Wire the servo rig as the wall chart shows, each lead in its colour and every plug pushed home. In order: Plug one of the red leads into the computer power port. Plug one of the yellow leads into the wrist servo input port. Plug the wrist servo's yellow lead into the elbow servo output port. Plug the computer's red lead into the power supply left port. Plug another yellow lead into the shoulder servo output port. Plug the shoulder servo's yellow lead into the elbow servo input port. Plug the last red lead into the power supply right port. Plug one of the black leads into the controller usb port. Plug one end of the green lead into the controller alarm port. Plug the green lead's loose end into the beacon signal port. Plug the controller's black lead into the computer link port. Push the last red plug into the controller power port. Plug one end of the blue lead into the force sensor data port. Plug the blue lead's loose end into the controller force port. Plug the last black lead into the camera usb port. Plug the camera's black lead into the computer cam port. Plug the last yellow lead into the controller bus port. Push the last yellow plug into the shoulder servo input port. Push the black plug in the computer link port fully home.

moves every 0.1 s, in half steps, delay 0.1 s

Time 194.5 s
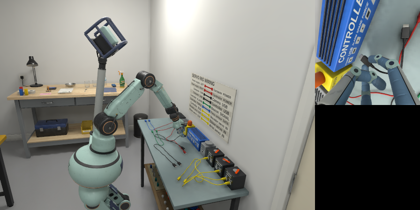C518 R557682609544590507412544485021t500528601i514502645m487501645e482563567

R513506504503486496500
R510504502
hold
R501500502500498500500
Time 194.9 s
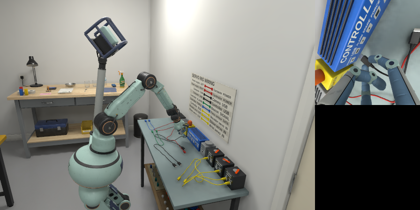C518 R559683609545589512414546479021t500528601i514502645m487501645e484564567

hold
hold
hold
hold
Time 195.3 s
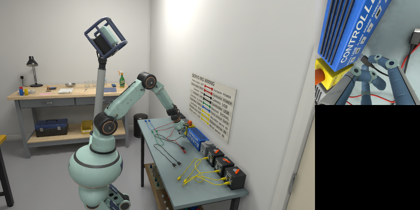C518 R559683610545589512414546478021t500528601i514502645m487501645e484564567

hold
hold
hold
hold
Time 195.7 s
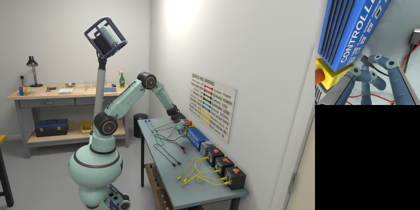C518 R559683610545589512414546478021t500528601i514502645m487501645e484564567

hold
hold
R503506501496500497500
R506514503493500495500
